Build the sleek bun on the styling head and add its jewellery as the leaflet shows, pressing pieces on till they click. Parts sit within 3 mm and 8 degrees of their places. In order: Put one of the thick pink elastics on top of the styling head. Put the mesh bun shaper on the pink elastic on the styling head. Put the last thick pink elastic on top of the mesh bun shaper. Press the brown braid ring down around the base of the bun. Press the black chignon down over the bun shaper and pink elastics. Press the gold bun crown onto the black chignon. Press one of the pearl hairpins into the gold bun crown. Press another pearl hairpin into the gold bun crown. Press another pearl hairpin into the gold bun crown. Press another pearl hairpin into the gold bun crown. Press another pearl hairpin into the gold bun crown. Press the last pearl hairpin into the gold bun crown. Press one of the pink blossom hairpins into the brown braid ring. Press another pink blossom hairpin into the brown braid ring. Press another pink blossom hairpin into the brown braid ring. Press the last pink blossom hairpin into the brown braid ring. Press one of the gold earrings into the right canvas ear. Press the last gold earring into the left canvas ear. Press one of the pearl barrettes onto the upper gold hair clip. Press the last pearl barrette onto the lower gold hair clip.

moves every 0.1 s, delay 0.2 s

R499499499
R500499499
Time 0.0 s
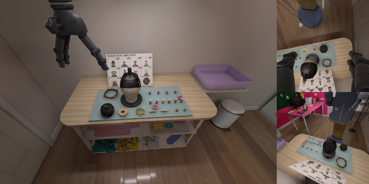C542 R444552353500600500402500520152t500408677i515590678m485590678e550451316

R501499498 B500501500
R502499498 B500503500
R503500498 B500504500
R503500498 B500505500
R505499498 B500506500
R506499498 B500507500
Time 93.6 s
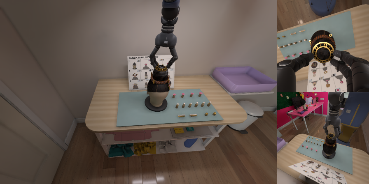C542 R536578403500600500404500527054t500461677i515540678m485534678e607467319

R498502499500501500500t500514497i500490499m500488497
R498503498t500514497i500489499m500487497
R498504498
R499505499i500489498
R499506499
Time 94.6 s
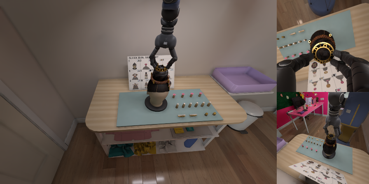C541 R536579403500600501404499529053t500461676i515539678m485534677e608468321

R499499499500500499500e499501501
Re498502502
hold
hold
hold
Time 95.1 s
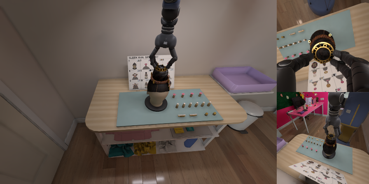C542 R536579403499600501404499529053t500461676i515538678m485534678e608468320

hold
R499499499500500500500
hold
hold
hold
R499499499500500500500
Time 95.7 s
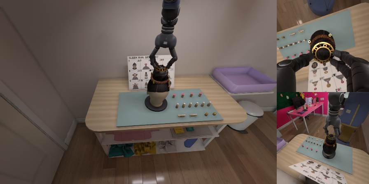C542 R536579403499600501404499529053t500461676i515539678m485534678e608468320

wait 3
Rt500512498i500491499m500489498
Rt500505499i500496499m500495499
Rt500499500i500501500m500501500
Rt500498500i500502500m500502500
Rt500497500i500503500m500503500
Rt500496500i500504500m500504500
Rt500492500i500507500m500511500
Rt500495500i500505500m500509500
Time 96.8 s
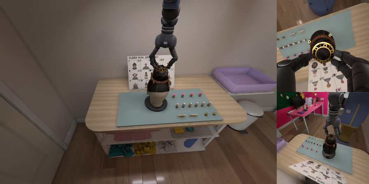C542 R536579403499600501404499529059t500458677i515541678m485537678e608468320

Rt500497500
hold
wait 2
R498498499
R498494499500499499500
R499489499
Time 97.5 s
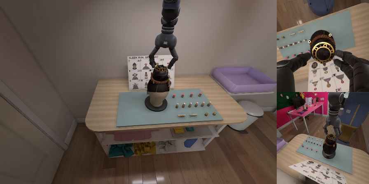C542 R536579403499600501404499529071t500452677i515547678m485546678e608468320

R499486499
R499485499
R499489499
hold
hold
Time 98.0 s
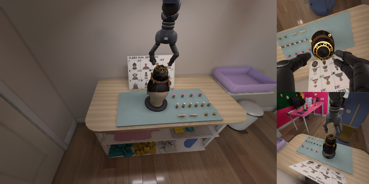C542 R536574403500600501404500528071t500452677i515547678m485546678e607466318

R501489498t500503500i500498500m500497500
R505479497499501499500t500511500i500489500m500489500
R513477494500502500500t500512500i500488500m500488500e504490488
R521484491500502500500t500512500i500488500m500488500
R530495490500503500500t500512500i500488500m500488500
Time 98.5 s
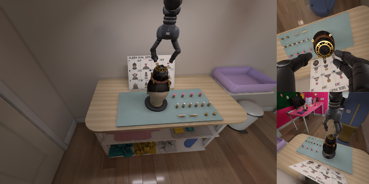C542 R537568402500600500404500529059t500459677i515541678m485540678e607463316

R533507489499503500500t500512500i500488500m500488500
R535522488499504499500t500511500i500488500m500488500
R535532488500505499500t500505500i500495500m500494500e533517495
R532541488500506500500t500504500i500495500m500496500e532521498
R529545489500507500500t500503499i500498499m500498499e531525501
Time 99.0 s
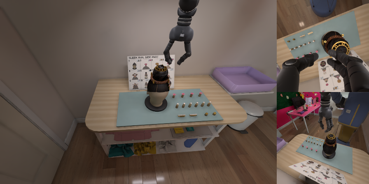C542 R554572397500600500406500535024t500477677i515523678m485523678e619464310

R524550490500507500500t500507498i500495499m500495498e527529505
R521552491500507499500t500500501i500498500m500499500e524531507
R517552492500507500500t500498501e521532509
R515553493500506500500t500497501e519532510
R513554494500506500500e517533511
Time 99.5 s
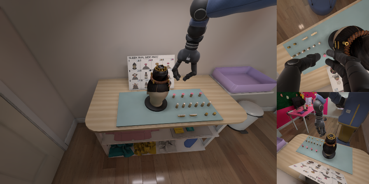C542 R568598392500600499411501546016t500481676i515519677m485519677e634477310

R510554495500506500500e514534513
R507552496501506500500e511533513
R504550496501505500500e509533513
R501543496501504500500e513541512
R500535497e513541511
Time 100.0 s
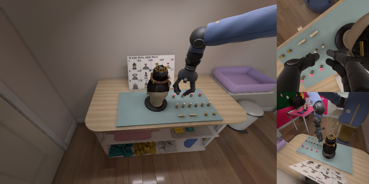C542 R574627390500600499417501556018t500479677i515519678m485520678e641493316

R499528499500502500500
R498521499
R498511499
hold
hold
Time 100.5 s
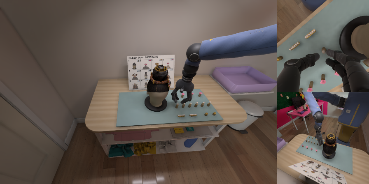C542 R574643389500600498419501559018t500479677i515519678m485520678e644508321

hold
hold
R499503500501500500500
R499507501
R500510501
R500510500
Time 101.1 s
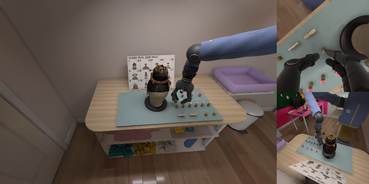C542 R575645389500600500419500559018t500479677i515519678m485520678e645510322

R499509499
R499507499
R499504500
hold
hold
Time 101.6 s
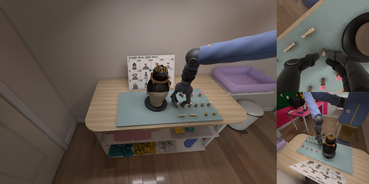C542 R575649390500600499419500559018t500479677i515519678m485520678e645513323

hold
Rt500505500i500496500m500495500
hold
Rt500505500i500496500m500495500
Rt500505500i500496500m500495500
Rt500505500i500501500m500495500
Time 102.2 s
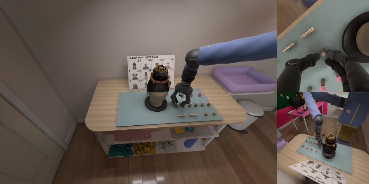C542 R575650390500600500419500559012t500482677i515517678m485516678e645513323

Rt500505500i500501500m500495500
Rt500500499m500495500
Rt500503499i500495499m500498499
Rt500508496i500490497m500495497
Rt500514493i500487495m500492495
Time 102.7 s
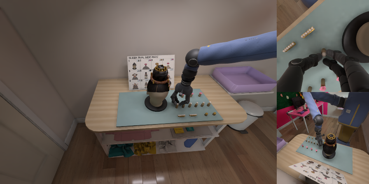C542 R575650390500600500419500559004t500487677i515518679m485510678e645513323

Rt500515493i500486495m500492496
Rt500513494
Rt500512495
Ri500485494
hold
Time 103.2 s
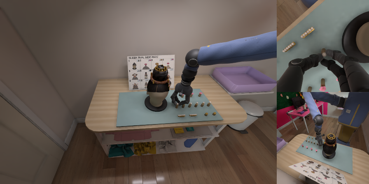C542 R575650390500600500419500559000t500490675i515517678m485503675e645513323

R499493499
R499482499e499490496
R498470499e499482493
R496459499501498499500e499478491
R494452498500497499500e498475490
R492448498500496500500e495472489
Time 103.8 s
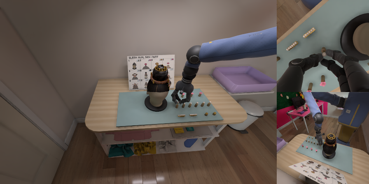C542 R575642389500600500419500559000t500490675i515517678m485503675e645506320

R491445499499496500500e494471488
R491443499499495500500e492471489
R491443500499494500500e491471489
R492444501500494500500e490471489
R491444503500494499500e488472490
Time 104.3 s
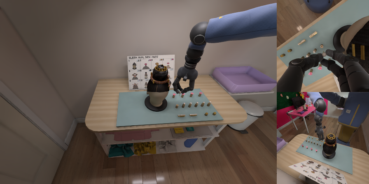C542 R571614389500600501415500552000t500490675i515517678m485503675e642490313

R490443504500494499500e485472492
R487445504499494500500e482473494
R484445506499494500500t500511495i500484493e474465491
R480447507500494500500e466460491
R476448509500494499500e464465495
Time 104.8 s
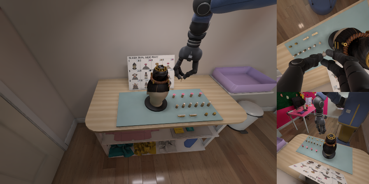C542 R567588391500600501410500543000t500490675i515517678m485503675e637478308

R471454511500494499500e465475502
R466462513500495500500e464483508
R463472513500496500500e465488512
R463485512500496500500e468494515
R467498509500497500500
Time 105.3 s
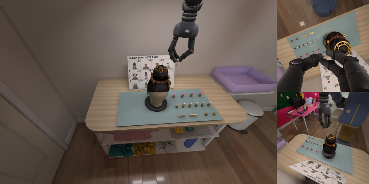C541 R554563397500600501406500534000t500490676i515517678m485503675e619461306

R473508507500498500500
R481514505500498500500
R489517502
R495513500
R498506499
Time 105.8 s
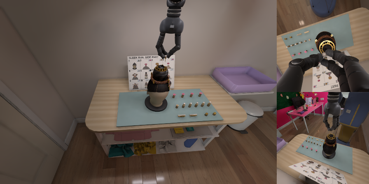C542 R539563401501600500404501529000t500490676i515517678m485503675e607460313

hold
hold
hold
R501499500500500501500
R504500500500500502500
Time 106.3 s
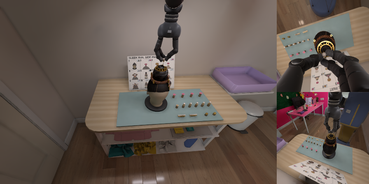C542 R538567402500600500404500528000t500490676i515517678m485503675e607462315

R505500500500500502500
R504500500500500502500
R504500500500500502500
R504501500500500502500
R504501500500500503500
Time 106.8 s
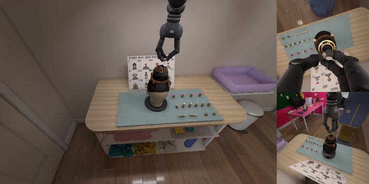C542 R540567402498600500404498528000t500490676i515517678m485503675e611464315

R503502501
R503502500500500502500t500510496i500483493
R501503500
R501503499
R500504499
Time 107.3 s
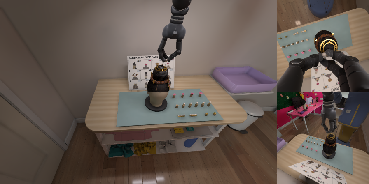C542 R543569403493600500404493528000t500490676i515517678m485503675e616467314

R499504499e500502502
R499504499
R498504499
R498504499
R499504499
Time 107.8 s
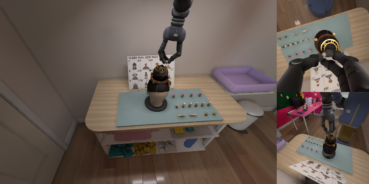C542 R543571403493600500404493528000t500490676i515517678m485503674e616467315

R499504499
hold
R498501499
hold
hold
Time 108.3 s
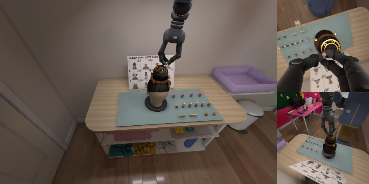C542 R543574403493600500404493528000t500490676i515516678m485503674e617469315

hold
hold
Rt500505498i500491497m500498500
Rt500500499i500499500m500499500
Rt500498500i500501500m500502500
Rt500498500i500503500m500503500
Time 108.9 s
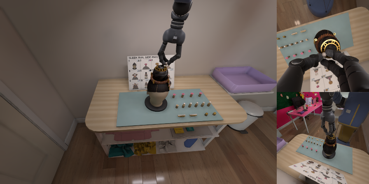C542 R543574403493600500404493528000t500490676i515517678m485503675e617469315

Rt500497500i500504499m500505500
Rt500496500
Rt500496500m500506501
Rt500496500i500499500m500507502
R499498499i500496500m500508502
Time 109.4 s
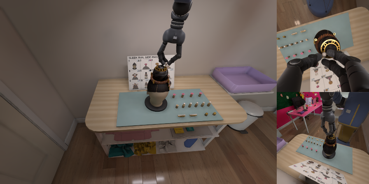C542 R543574403493600500404493528006t500485676i515521678m485507675e617469315

R499495499m500506502
R499493499m500504501
R498492499t500499501m500503501
R498493499
hold
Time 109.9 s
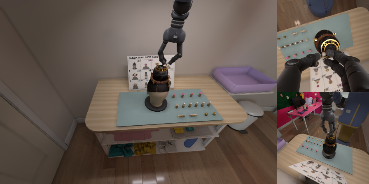C542 R543573403493600500404493528013t500481676i515518678m485516677e617468315

hold
hold
Rt500506499i500496500m500496500
R498498499499500500500
Rt500505500i500496500m500495500
R498499499t500504500i500496500m500495500
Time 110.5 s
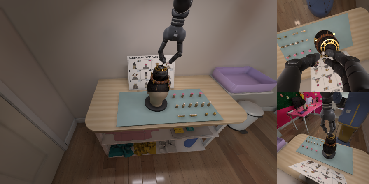C542 R543571403493600500404493528013t500482677i515517678m485517678e617468315

R498500499t500504500i500496500m500495500
R499501499t500505500i500496500m500495500
R499502499t500499500i500499500m500500499
R498502499t500503498i500497498m500498498
R497504500t500505498i500495498m500497499
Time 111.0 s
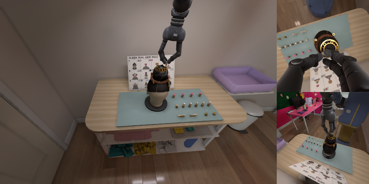C542 R543571403493600499404493528000t500489676i515512678m485509678e616468315

R498505500
R498505499t500504499
R499505499i500495499
R499506499
R498506499
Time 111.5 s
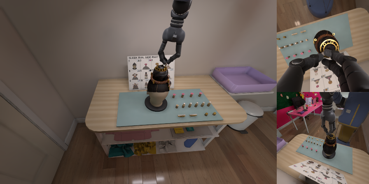C542 R543573403493600499404493528000t500490676i515512678m485506677e616469316

R498505499
R498505499
R498506499
hold
hold
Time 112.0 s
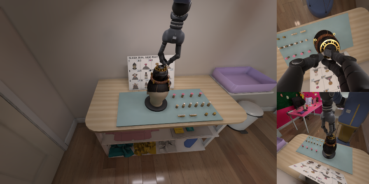C541 R543574403493600499404493528000t500490676i515511678m485506677e617470317

R499496499t500502500i500497500e499497498
R501486498500499500500t500500501i500499500e498492494
R506481496501498500500t500498500i500501500m500502500
R513480493501497499500t500496500i500504500m500504500
R521486491501497499500t500490500i500510500m500512501
R526496489500496499500t500491500i500508500m500511501
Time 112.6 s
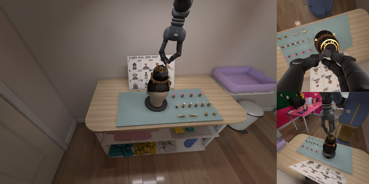C542 R544570403493600499404493527000t500490676i515511678m485506677e617467314

R532509489500495499500t500493500m500509501e521504488
R533519489500494499500e523507489
R532530488500492499500e525513493
R529538489501491499500e524517497
R525544491501491498500e521520501
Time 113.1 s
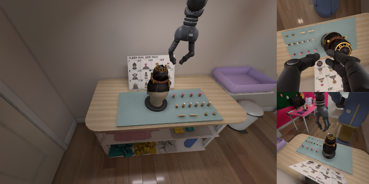C542 R559571398494600499402494519017t500480676i515520678m485519678e626466307

R522545492501491498500e518521504
R518547493500490499500e518525508
R517548494500490499500e523536511
R515550494501491498500e522538512
R514550495501491498500e518535511
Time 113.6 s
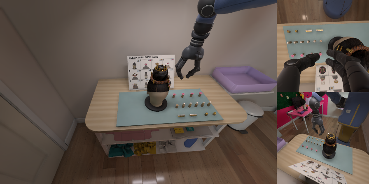C542 R572594394496600499400496502018t500479676i515520678m485520678e637476307

R514549496501491499500e519541512
R513549497501492499500e518542511
R513547497501493499500e512534510
R510542497501493499500e508527509
R507536498501495499500e512534508
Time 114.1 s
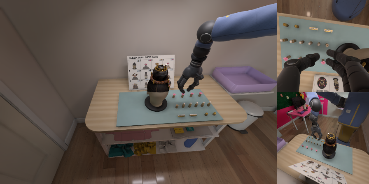C542 R581621392498600499401498485018t500479676i515520678m485520678e647496312

R505531498500496499500e512536507
R503526499e507526506
R501519499501498499500
R499509499
hold
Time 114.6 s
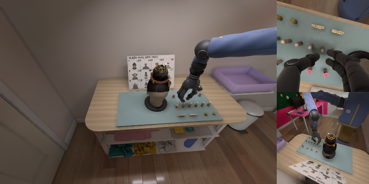C542 R585641391499600499403499477018t500479676i515520678m485520678e651510316

hold
hold
R500503500
R501507501
R501509501500501500500
